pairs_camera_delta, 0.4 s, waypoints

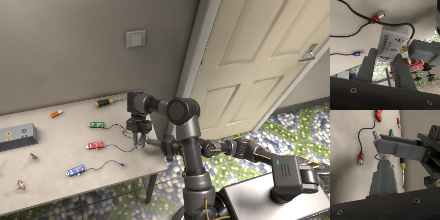R -72 153 1232, -93 -14 33, -13 -72 -68, 0. L -121 162 1222, -1 94 35, 93 14 -34, 29. Camera 1192, 11 -54 -83

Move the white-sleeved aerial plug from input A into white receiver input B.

R: position x=-9 y=+0 z=+2 rotation rx=+3.5 ry=+0.6 rz=-1.1 | L: position x=+0 y=+0 z=+0 grip=-28
